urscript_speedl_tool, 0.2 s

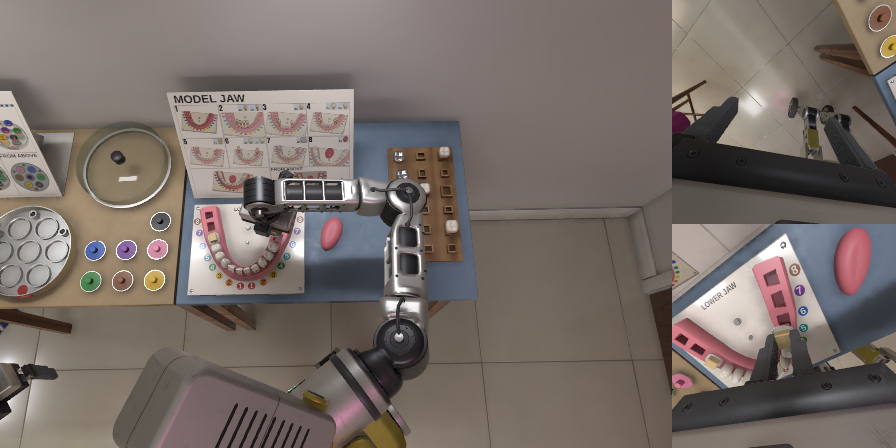R -160 1097 360, 0 100 0, 96 -1 -29, 17. L -591 948 -10, 0 100 0, 79 0 61, 110. Base. Camera 1207, -1 95 32, 100 1 0

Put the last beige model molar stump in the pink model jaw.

speedl(in_tool([-0.002, 0.003, 0.004, 0.00, 0.00, 0.00]), a=5) # right
rq_move(255) # right
speedl(in_tool([0.000, 0.000, 0.000, 0.00, 0.00, 0.00]), a=5) # left
rq_move(0) # left
set_base([0.000, 0.000, 0.00])
